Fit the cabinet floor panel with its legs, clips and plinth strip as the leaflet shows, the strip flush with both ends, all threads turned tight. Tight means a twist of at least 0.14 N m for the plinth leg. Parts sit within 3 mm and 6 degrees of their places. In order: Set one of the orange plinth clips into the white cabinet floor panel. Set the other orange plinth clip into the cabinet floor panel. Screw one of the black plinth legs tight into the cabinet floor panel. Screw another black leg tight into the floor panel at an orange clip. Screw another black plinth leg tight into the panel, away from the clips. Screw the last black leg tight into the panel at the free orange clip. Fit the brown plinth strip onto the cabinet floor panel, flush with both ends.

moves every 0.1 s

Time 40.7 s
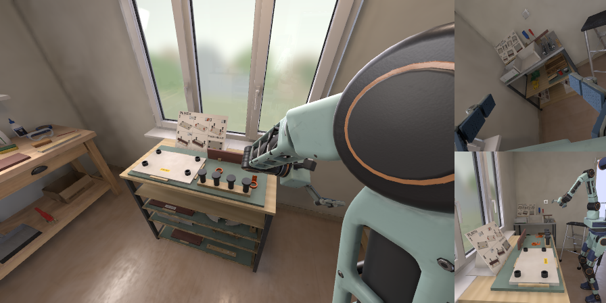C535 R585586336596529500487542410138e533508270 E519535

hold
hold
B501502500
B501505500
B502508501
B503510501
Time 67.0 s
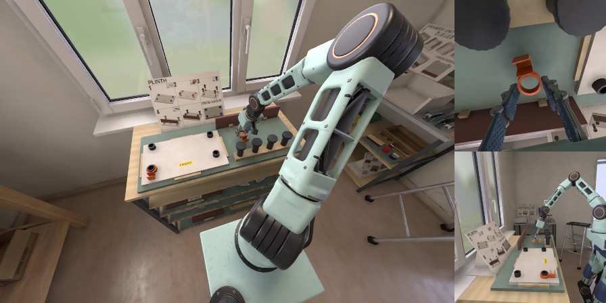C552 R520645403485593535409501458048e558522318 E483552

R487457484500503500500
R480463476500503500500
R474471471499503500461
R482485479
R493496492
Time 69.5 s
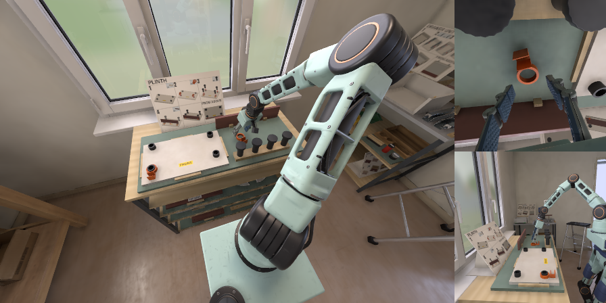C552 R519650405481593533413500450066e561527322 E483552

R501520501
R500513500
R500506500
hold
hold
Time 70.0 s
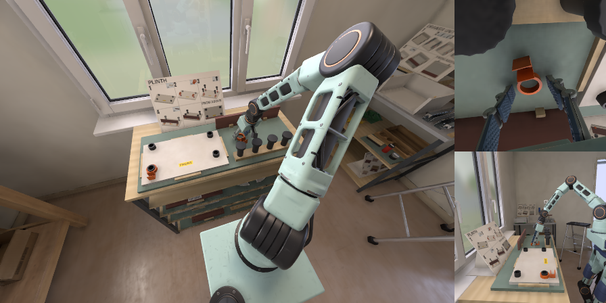C552 R519656405481593533413500450066e560529326 E483552

R500500500501500500470
R500500500
hold
hold
hold
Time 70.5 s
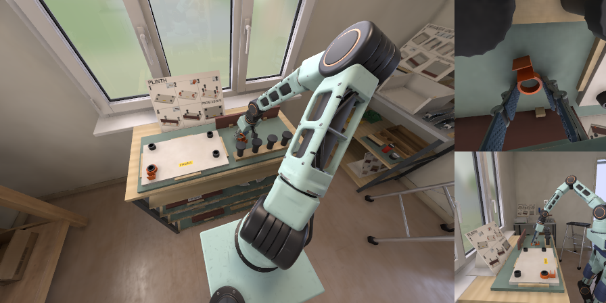C552 R519656405481592534413501450047e559529326 E483552

hold
hold
hold
R500494500500501500500
R500486500
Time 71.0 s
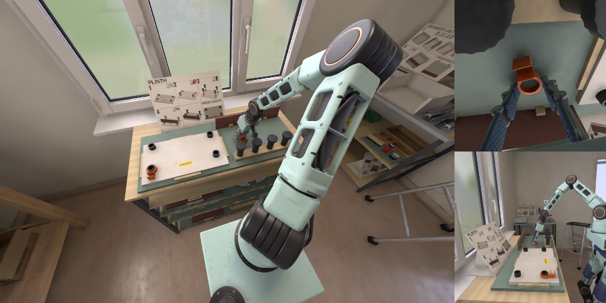C552 R519654405482592534413501451047e559528325 E483552

R499474498499502500500e504489486
R497464495499503500500e501483480
R492457490500504500500e494476473
R487457484500504500500e489473470
R481462475500504500500e482472468
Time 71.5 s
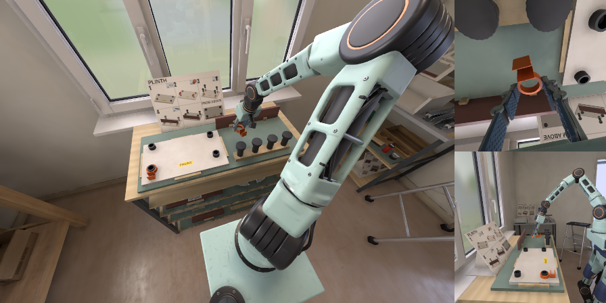C552 R515633399484592535410501457047e557517313 E483552

R476470468499505500500e477473468
R472481464499505500500
R470490461499504500500
R470501461500504501500
R473512463500504501500
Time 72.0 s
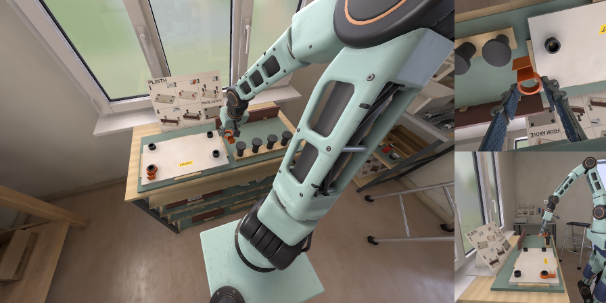C552 R499627378487592536406501465047e540504296 E483552

R480525473499504500500
R487532484499504500500
R493527493e486505518
R498516497500501500500e492504512
R500508498
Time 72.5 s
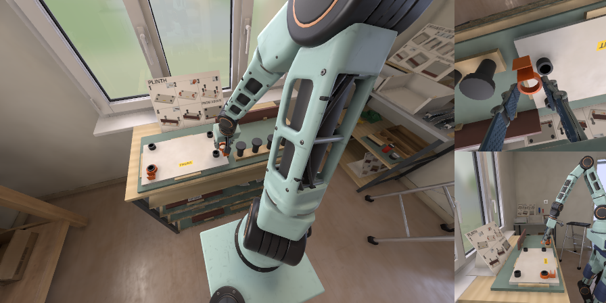C552 R494640372489593536405500469047e529504301 E483552

R500502499500501500500
hold
hold
R495501500
R489503498
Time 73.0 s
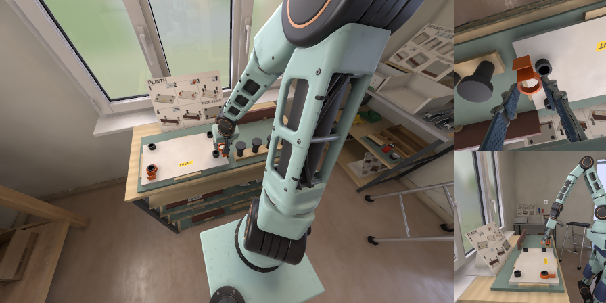C552 R493640371489593536405500470047e528504302 E483552

R483505496
R479507495
R483508496
R490509497
R496510499
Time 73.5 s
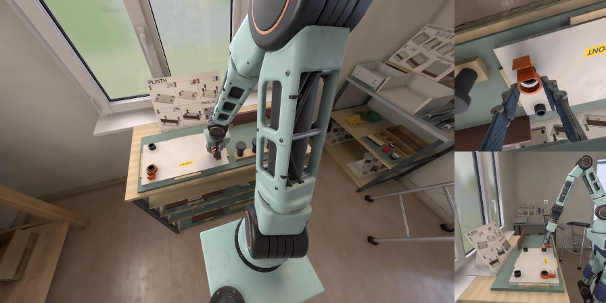C552 R485645369489593536405500470047e519506304 E483552

R499510500
R500510501
R501511500
R501511500e487504506
R500510499e494505508
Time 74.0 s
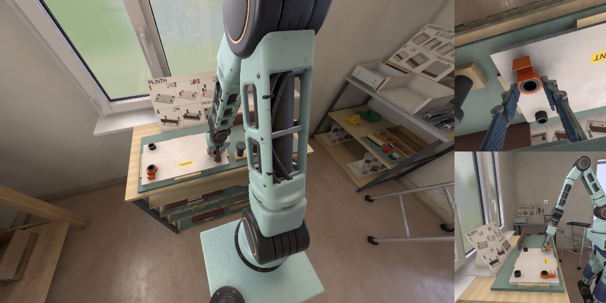C552 R485651369489593536405500470047e512508308 E483552

R500506500e498503505
hold
hold
R500500500500500500517
R500500500
